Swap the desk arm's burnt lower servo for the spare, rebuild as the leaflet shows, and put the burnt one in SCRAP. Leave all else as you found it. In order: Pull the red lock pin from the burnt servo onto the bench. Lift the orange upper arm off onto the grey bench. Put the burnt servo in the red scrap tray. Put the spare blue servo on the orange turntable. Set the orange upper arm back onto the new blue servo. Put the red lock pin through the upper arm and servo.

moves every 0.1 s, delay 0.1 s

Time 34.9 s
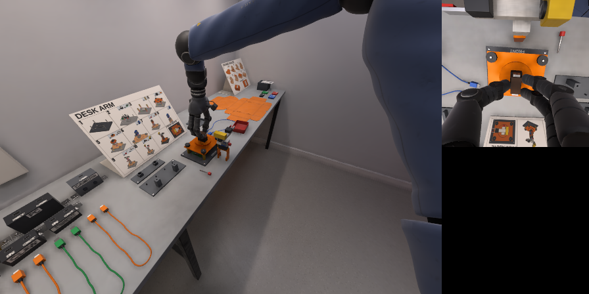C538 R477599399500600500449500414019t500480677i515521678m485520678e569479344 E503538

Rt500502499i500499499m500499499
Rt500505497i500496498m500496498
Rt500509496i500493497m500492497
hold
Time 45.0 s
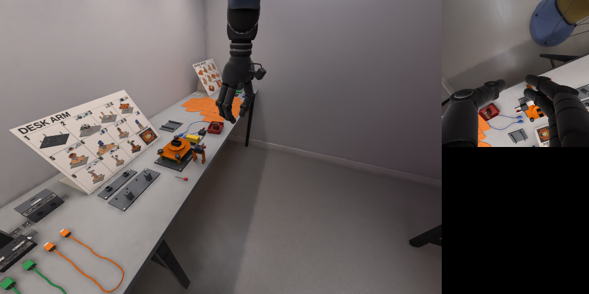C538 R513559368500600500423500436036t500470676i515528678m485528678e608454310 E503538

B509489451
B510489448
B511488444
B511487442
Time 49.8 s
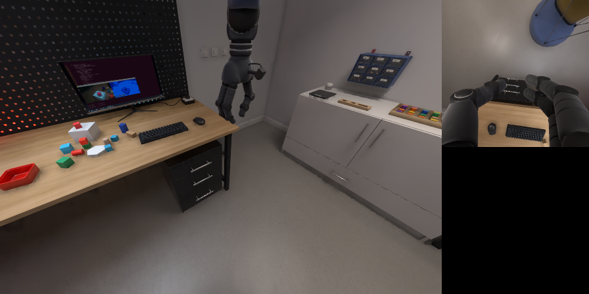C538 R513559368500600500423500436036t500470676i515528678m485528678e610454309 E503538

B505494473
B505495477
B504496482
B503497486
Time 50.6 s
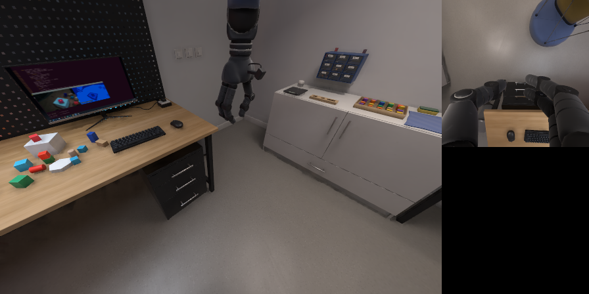C538 R513559368500600500423500436036t500470676i515528678m485528678e608454310 E503538

hold
B499500498
B495500494
B490499490
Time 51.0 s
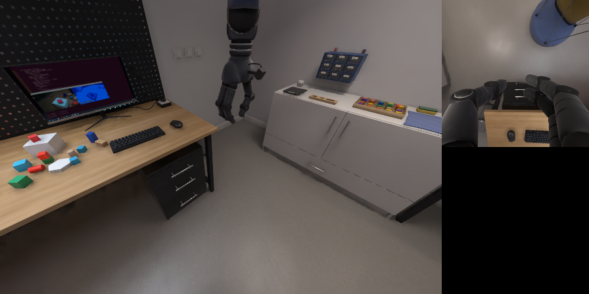C538 R513559368500600500423500436036t500470676i515529678m485528678e608454309 E503538

B485499484
B481499479
B477499474
B472499469
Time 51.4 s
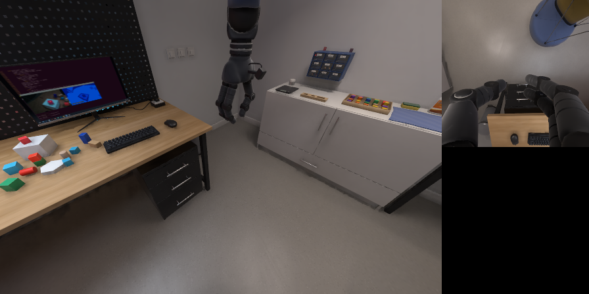C539 R513559367500600500423500436036t500470676i515528678m485528678e609454307 E503538

B468499464
B463499459
B459499454
B455499449
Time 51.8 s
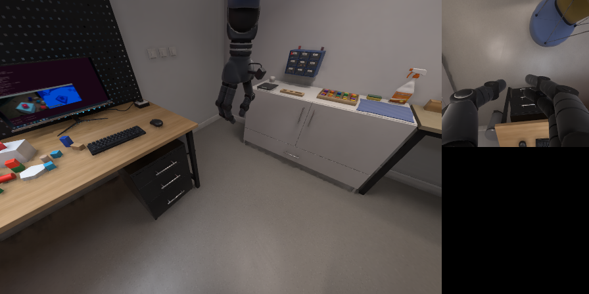C539 R513559367500600500423500436036t500470676i515528678m485528678e608454309 E503538

B451499445
B448499442
B445499438
B441500435
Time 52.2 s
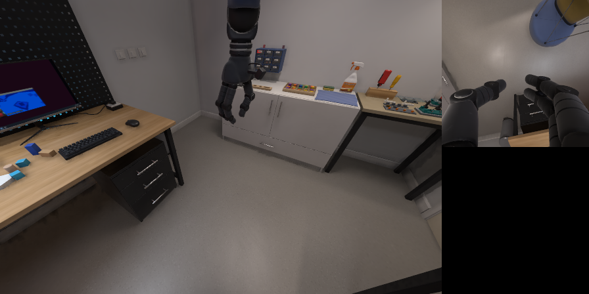C538 R513559368500600500423500436036t500470676i515528678m485528678e608454309 E503538

B437500431
B435500428
B434500425
B431500422
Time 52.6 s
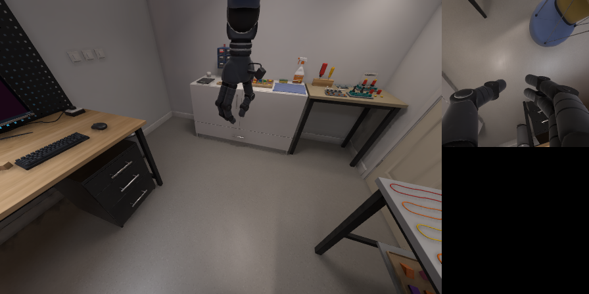C538 R513559368500600500423500436036t500470676i515529678m485528678e608454310 E503538

B429500421
B428500420
B426501417
B425501416
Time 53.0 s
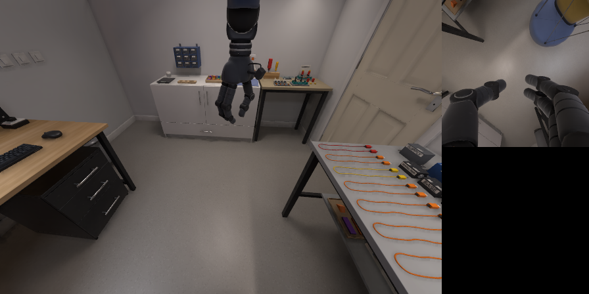C538 R513559368500600500423500436036t500470676i515528678m485528678e608454310 E503538

B425501416
B424501415
B424501415
B424501415
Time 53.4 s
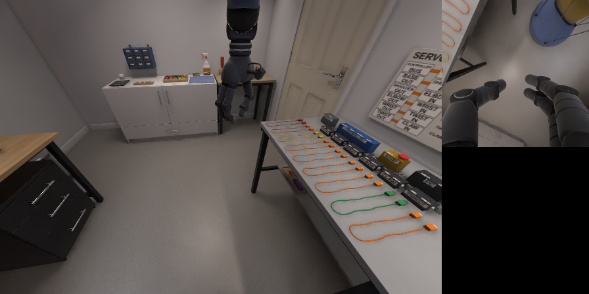C538 R513559368500600500423500436036t500470676i515528678m485528678e611454302 E503538

B424501415
B425500415
B425500416
B427501419
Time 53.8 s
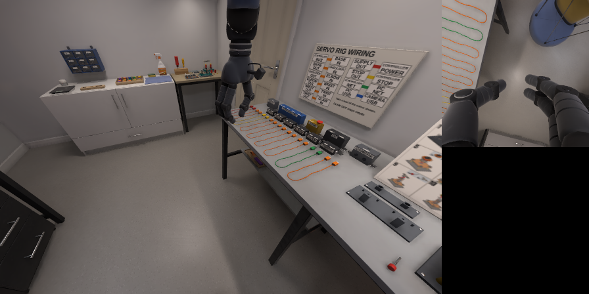C538 R513559368500600500423500436036t500470676i515528678m485528678e611454302 E503538

B429501421
B431500422
B433500425
B435500427
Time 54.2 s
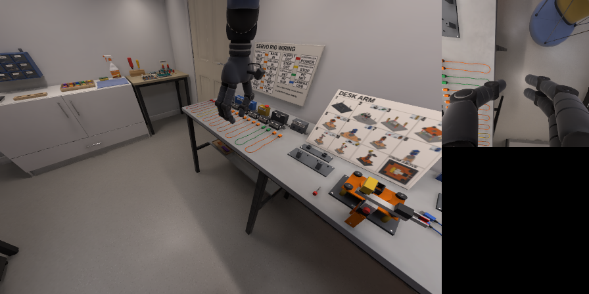C538 R513559368500600500423500436036t500470676i515529678m485528678e608454310 E503538

B437500430
B441500434
B444499438
B448499442
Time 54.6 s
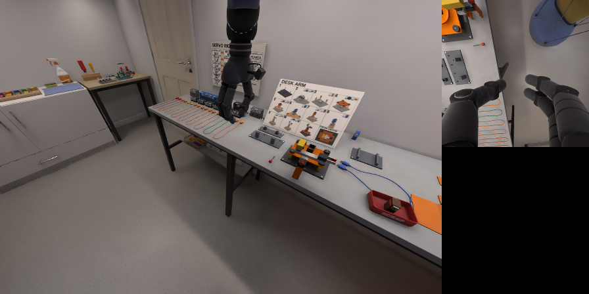C538 R513559368500600500423500436036t500470676i515529678m485528678e608454310 E503538

B450499445
B455499449
B459499454
B463500459
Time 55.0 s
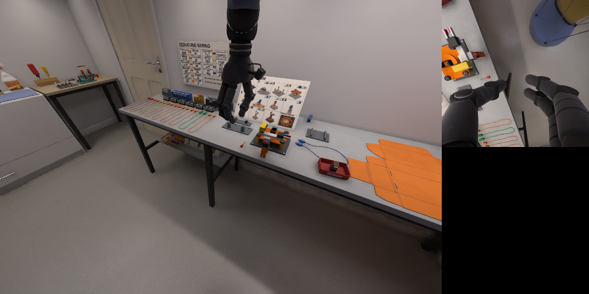C538 R513559368500600500423500436036t500470676i515529678m485528678e608454310 E503538

B466499463
B471499467
B476499473
B480499478
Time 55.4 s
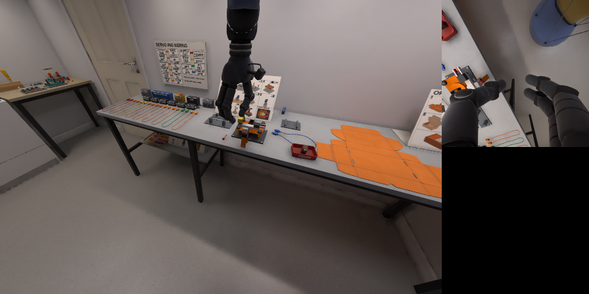C538 R513559368500600500423500436036t500470676i515529678m485528678e608454311 E503538

B484499483
B489500488
B494500493
hold
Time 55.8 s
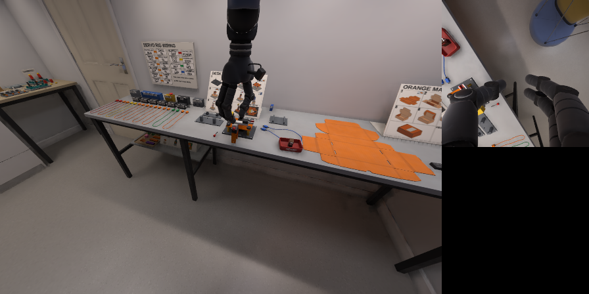C538 R513559368500600500423500436036t500470676i515528678m485528678e608454310 E503538

hold
hold
hold
hold
